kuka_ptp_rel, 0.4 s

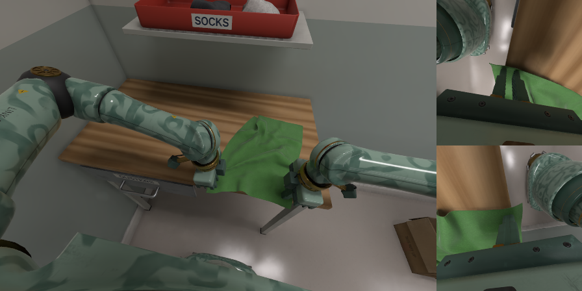R joints 81 48 -97 127 94 -87 13, 367 -150 815, -1 14 -99, -100 -6 0, 0. L joints 91 31 -107 122 93 -80 28, 367 68 815, 0 -14 -99, 100 1 0, 13. Torso joints 276. Base. Head 11 54. Camera 163 14 1301, 57 12 -81, 20 -98 0

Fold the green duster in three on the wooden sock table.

R: PTP_REL {A1 3.06, A2 0.35, A3 -0.28, A4 3.95, A5 0.86, A6 -3.28, A7 6.15}
R: GRIP(22.4)
L: PTP_REL {A1 3.31, A2 -0.60, A3 -0.26, A4 3.33, A5 1.40, A6 -2.78, A7 4.65}
L: GRIP(24.8)
